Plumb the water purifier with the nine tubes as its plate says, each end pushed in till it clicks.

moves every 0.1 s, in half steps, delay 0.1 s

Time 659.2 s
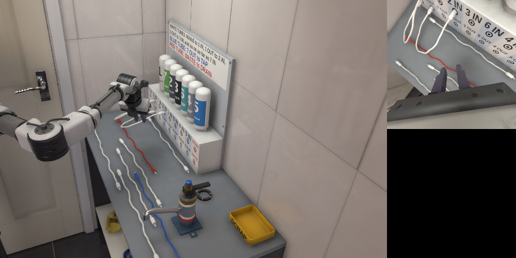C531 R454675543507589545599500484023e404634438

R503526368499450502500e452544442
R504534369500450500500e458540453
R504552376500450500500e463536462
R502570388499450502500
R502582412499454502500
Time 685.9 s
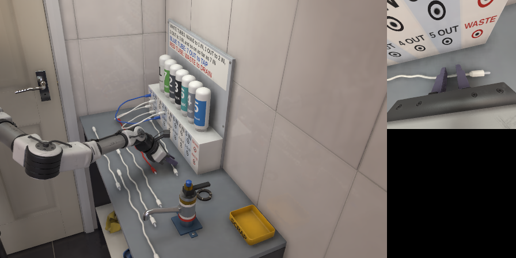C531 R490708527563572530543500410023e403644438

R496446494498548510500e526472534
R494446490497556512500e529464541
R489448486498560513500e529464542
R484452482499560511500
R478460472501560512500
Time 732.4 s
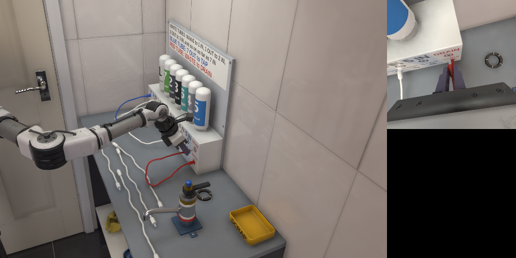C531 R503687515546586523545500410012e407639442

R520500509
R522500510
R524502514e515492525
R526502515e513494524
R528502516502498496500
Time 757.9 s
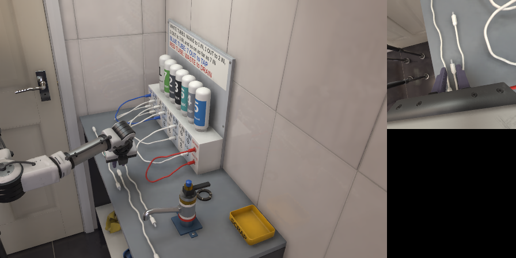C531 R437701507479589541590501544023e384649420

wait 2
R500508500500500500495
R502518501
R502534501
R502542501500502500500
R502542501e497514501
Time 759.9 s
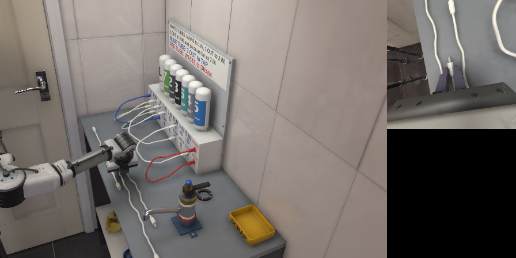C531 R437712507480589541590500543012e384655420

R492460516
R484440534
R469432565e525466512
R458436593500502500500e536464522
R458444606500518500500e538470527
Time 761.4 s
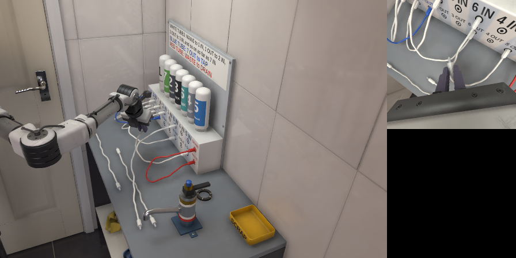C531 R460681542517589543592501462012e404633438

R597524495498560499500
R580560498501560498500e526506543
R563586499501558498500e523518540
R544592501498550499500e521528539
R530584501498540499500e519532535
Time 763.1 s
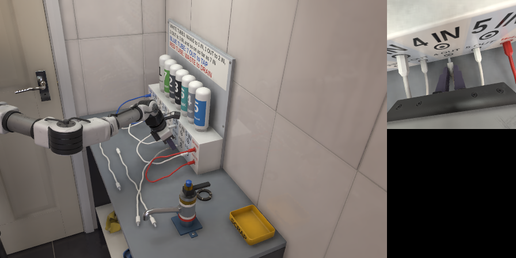C531 R489702543542588521545500411012e414637457

R522500510
R526502515501500498500
R526504515502500496500
R528504516503500495500
R528504516
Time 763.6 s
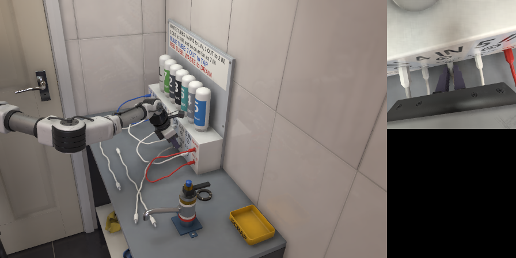C531 R492702545541589520544500410012e416638461

hold
R525504512503500493500
R518504509503500493500
R511504505e498496495
R501502503503500495500
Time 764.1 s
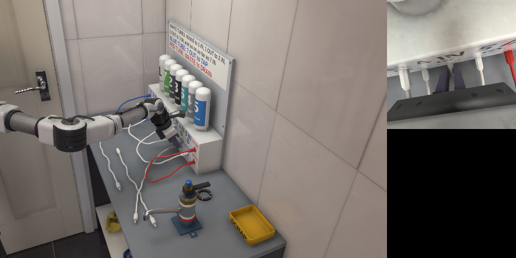C531 R493702545541589520545499411012e416638461

R496502500502500496500
R494502499
hold
hold
hold
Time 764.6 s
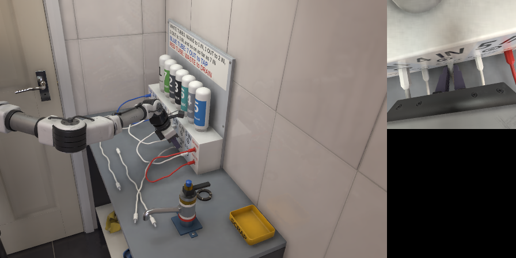C531 R492702545543588521544499410012e415638460

hold
R494502499499500502511
hold
hold
hold
R498496499
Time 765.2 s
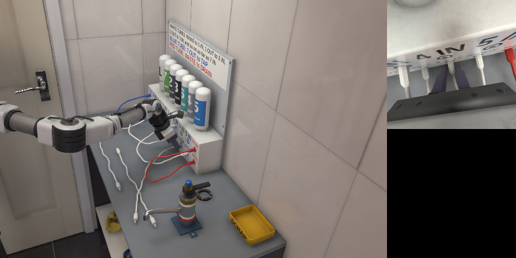C531 R492702545543588520544499410023e415638460

R495490497
R484478486502508501500
R468464469502520501500
R452458446500536500500e479458455
R439460427500550500500
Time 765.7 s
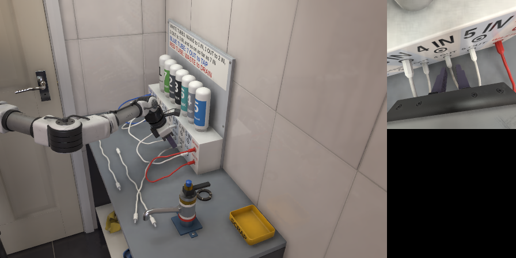C531 R486696539545588515532500405023e413633453

R433470413499558502500
R432480406499562502500e467474444
R431488403499562502500e465472448
R432494401500562500500e464478450
R433498399499562502500e466486455
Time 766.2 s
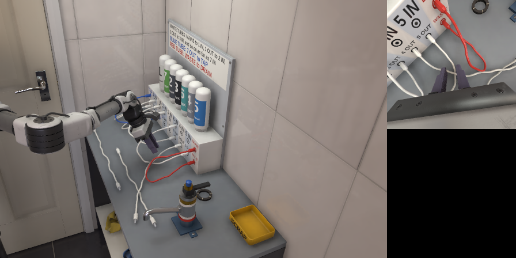C531 R469691516546588491481500402023e404625439

R435500398499562502500e464492454
R439502396499562502500e461492455
R445502392500562500500e459496456
R453500389499562502500e457498455
R464500385499562502500e456500457
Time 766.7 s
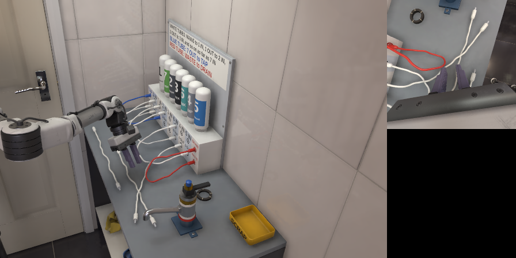C531 R455691492537588471438501422023e396624430

R481500385499562502500e460498463
R502502384500562500500e467504471
R524504388500562500500e480506482
R540510393499562502500e496514494
R546524409499556502500e511524505
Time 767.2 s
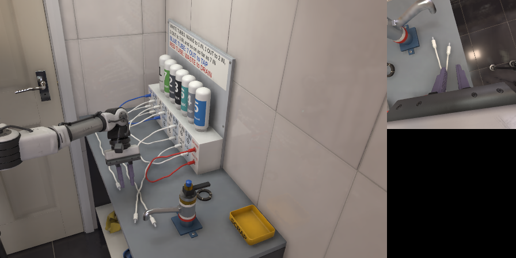C531 R456691461514588456405500470023e387625421

R538542429500546500500e517532510
R525548457500532500500e514528509
R512536479e510518507
R504520495e502510501
hold
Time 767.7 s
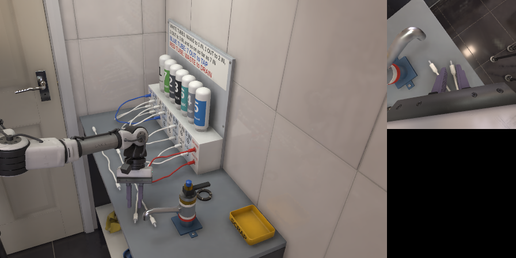C531 R462700450502589454400500494023e390631423

hold
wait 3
R499508502
R498518504
R500534504
R501542503
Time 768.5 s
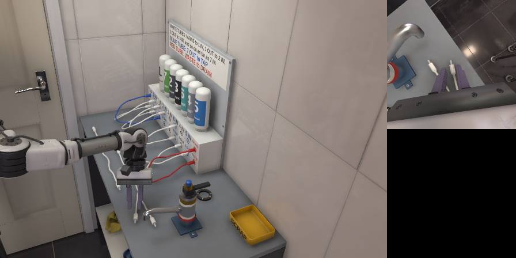C531 R462702451503589454400500494023e390632423

R499542502
R499536502
R500524500
R500516500
hold
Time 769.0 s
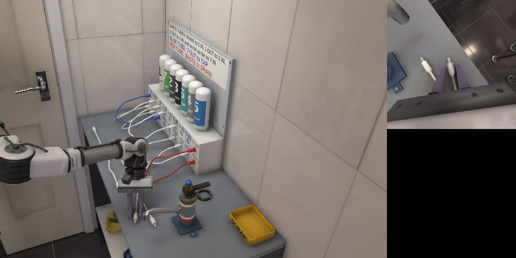C531 R462711451503588454400500494023e391638424

hold
hold
R500504500500500500477
hold
hold
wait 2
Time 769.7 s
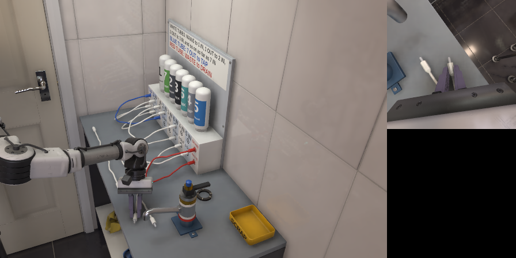C531 R462711451503588453400500494012e391638424

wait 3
R500496500
R502482501500496500500e499482497
R504454502500486500500
R505426504500472500500
R506402512500456500500e476436484
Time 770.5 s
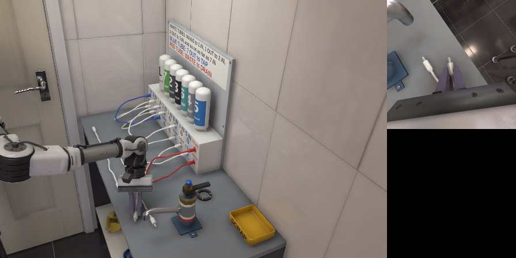C531 R462708451505588453401500490012e391635423

R511390523500446500500e472430484
R518388537500440500500e476434491
R522394552500440500500e485444499
R527406568500440500500e497454507
R534420582500440500500e513466519
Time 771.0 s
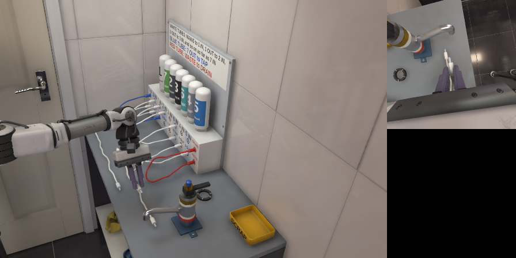C531 R466679460527588462418500443012e385617421

R539442596500438500500e522478524
R541458606500438500500e532490531
R543476611500440500500e540500537
R545490614500440500500e544510538
R545500614501440498500e545514541
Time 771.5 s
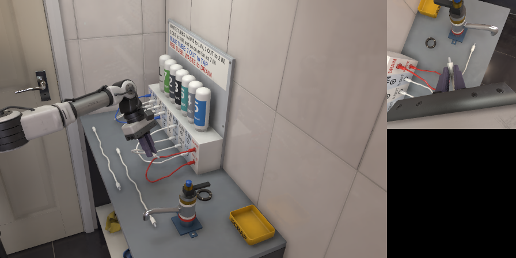C531 R475667486542589480459499409012e394615430

R545508614501440498500e546522544
R544518614501440498500e547530546
R545528610500438500500e546536548
R544544603500438500500e542544547
R542560593500440500500e537550544
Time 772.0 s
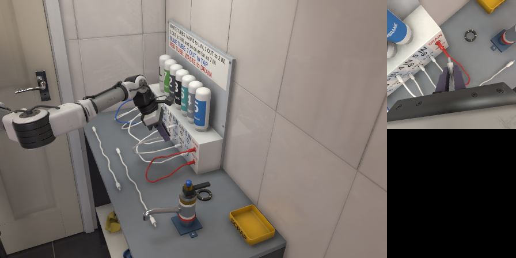C531 R486670512546589502505499400012e403620439

R534572569503450499500
R525572545503460499500
R517554521500476500500
R507532508
R502512501
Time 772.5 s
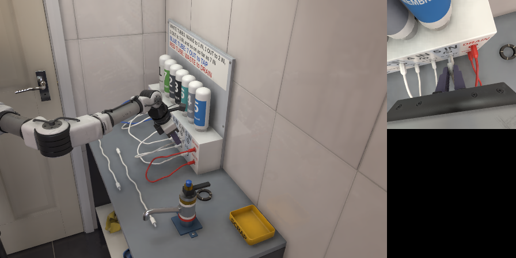C531 R494686528542589520544500410012e410633447

hold
R501500498
hold
hold
hold
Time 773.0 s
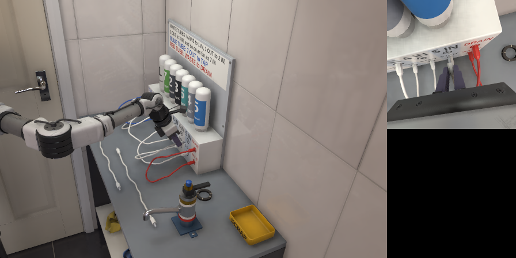C531 R494687528542589520544499410012e410634448

R505498503
R511498505
R514500509
R516500508
R519500511501500498500e509498518
R522500510e508494517
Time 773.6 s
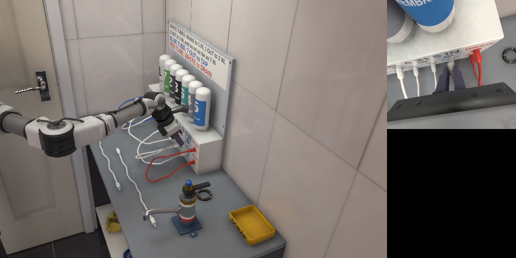C531 R497687529542589520544499410012e412634451

R523500511
R527502513502500496500
R529502514
R529502514
R525502512503500493500
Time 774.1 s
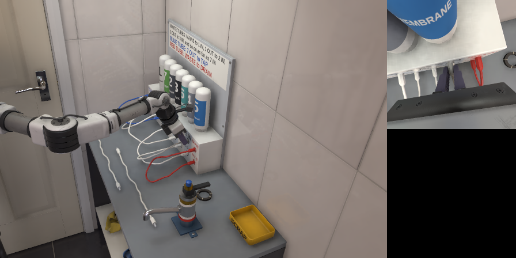C531 R500687531541589520544499410012e413634454

hold
R519502507503500493500
R510502502
R503500499503500495500
R495500497
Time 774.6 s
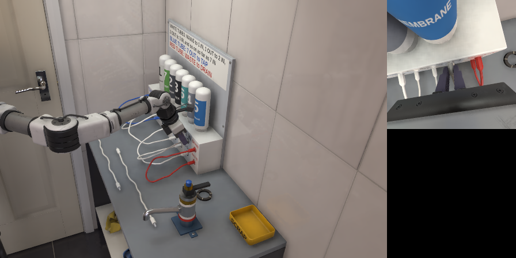C531 R500687531541589520544500410012e413634454

R495500497501500498500
hold
hold
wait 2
R495500497499500502511
hold
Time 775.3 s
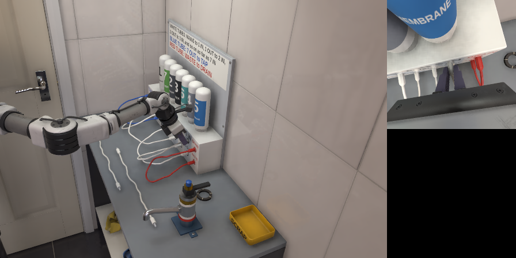C531 R500687531542588521544500410012e412634453

hold
hold
hold
R500500500
R498496499
R495490497
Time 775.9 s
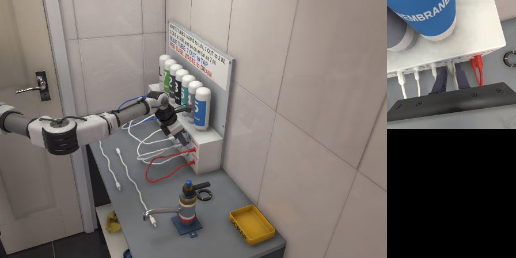C531 R499687530542589520544500410023e412634452

R481478489501508498500
R463464476501522498500e483464470
R444458460500538500500
R427460448499550502500
R416470440499558502500
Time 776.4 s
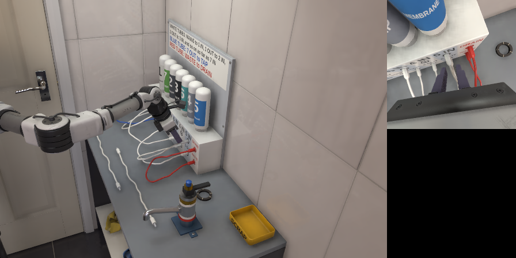C531 R490680524545588513527500404023e407626444

R411480436500562500500e465460457
R410488433500562500500e464464459
R408494432501562503500e466470464
R408502432501562503500e469480468
R408508432499562502500e472486471
